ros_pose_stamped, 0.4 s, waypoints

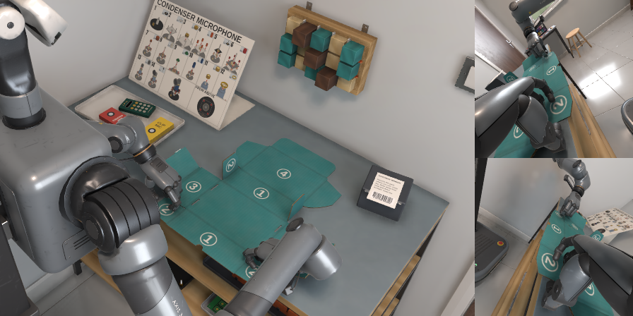R 404 -290 3, 1 13 -99, 8 99 13, 25, tips 18 18 108, 27 75 109, 6 44 75, -13 40 67. L 386 46 3, 2 -11 -99, -19 97 -12, 25, tips 17 -18 108, 27 -75 109, 6 -44 75, -13 -40 67. Camera -245 -700 1059, 58 47 -67, 67 -73 7
right_pose: {position: {x: 0.4039, y: -0.2896, z: 0.0028}, orientation: {x: 0.042, y: 0.997, z: 0.066, w: 0.002}}
right_gripper: {position: 0.0251}
right_thumb: {thumb_x: 0.0177, thumb_y: 0.0176, thumb_z: 0.1075}
right_index: {index_x: 0.0265, index_y: 0.0749, index_z: 0.1091}
right_middle: {middle_x: 0.0056, middle_y: 0.0436, middle_z: 0.0753}
right_ring: {ring_x: -0.0131, ring_y: 0.0403, ring_z: 0.0667}
left_pose: {position: {x: 0.3865, y: 0.0463, z: 0.0035}, orientation: {x: -0.098, y: 0.994, z: -0.058, w: 0.003}}
left_gripper: {position: 0.0253}
left_thumb: {thumb_x: 0.0171, thumb_y: -0.0175, thumb_z: 0.1077}
left_index: {index_x: 0.0265, index_y: -0.0750, index_z: 0.1091}
left_middle: {middle_x: 0.0056, middle_y: -0.0437, middle_z: 0.0751}
left_ring: {ring_x: -0.0131, ring_y: -0.0403, ring_z: 0.0667}

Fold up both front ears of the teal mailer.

right_pose: {position: {x: 0.4047, y: -0.2897, z: -0.0020}, orientation: {x: 0.043, y: 0.997, z: 0.066, w: 0.003}}
right_gripper: {position: 0.0252}
right_thumb: {thumb_x: 0.0176, thumb_y: 0.0177, thumb_z: 0.1077}
right_index: {index_x: 0.0260, index_y: 0.0751, index_z: 0.1092}
right_middle: {middle_x: 0.0056, middle_y: 0.0436, middle_z: 0.0754}
right_ring: {ring_x: -0.0131, ring_y: 0.0402, ring_z: 0.0671}
left_pose: {position: {x: 0.3872, y: 0.0461, z: -0.0019}, orientation: {x: -0.099, y: 0.993, z: -0.057, w: 0.003}}
left_thumb: {thumb_x: 0.0175, thumb_y: -0.0169, thumb_z: 0.1085}
left_index: {index_x: 0.0260, index_y: -0.0751, index_z: 0.1091}
left_middle: {middle_x: 0.0056, middle_y: -0.0437, middle_z: 0.0744}
left_ring: {ring_x: -0.0131, ring_y: -0.0404, ring_z: 0.0670}
